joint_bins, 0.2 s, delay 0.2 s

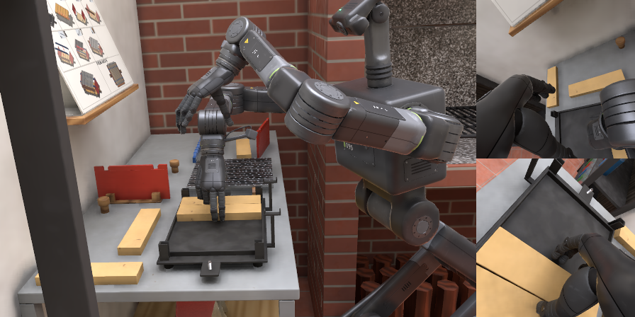R joints 101 32 -92 101 92 -65 -1, 475 -49 873, -6 -22 -97, 34 91 -23, 67, tips 15 5 125, 24 88 125, 6 87 126, -10 40 61, -21 39 56. L joints 114 12 -69 91 70 -106 72, 504 -15 1107, 0 0 -100, -100 0 0, 96, tips 15 12 123, 21 -106 124, 4 -106 125, -13 -107 122, -28 -104 102. Torso joints 205. Base. Camera 734 1014 1364, -27 -91 -31, -95 30 -5

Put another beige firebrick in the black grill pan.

128 130 128 130 128 128 128 176 128 128 128 128 128 128 128 128 128 128 128 129 128 128 128 128 128 128 128 128 128 128 255 128 128 128 128 128 128 128 128 128 128 128 128 128 128 128 128 128 128 128
